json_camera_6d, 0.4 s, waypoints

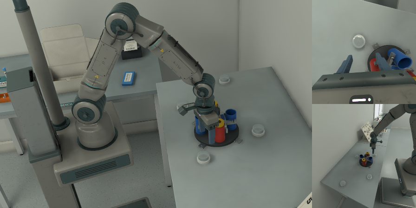R 192 115 1532, 12 79 60, -37 -52 77, 66. Base. Camera 1976, -11 -80 -60
{"arm": {"position": [0.192, 0.115, 1.532], "rotation": [-0.922, 0.309, -0.231, -0.368, -0.524, 0.768], "gripper": 0.066}, "base": [0.000, 0.000, 0.000]}

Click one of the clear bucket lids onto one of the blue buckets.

{"arm": {"position": [0.176, 0.166, 1.538], "rotation": [-0.925, 0.305, -0.229, -0.364, -0.525, 0.769], "gripper": 0.066}, "base": [0.000, 0.000, 0.000]}
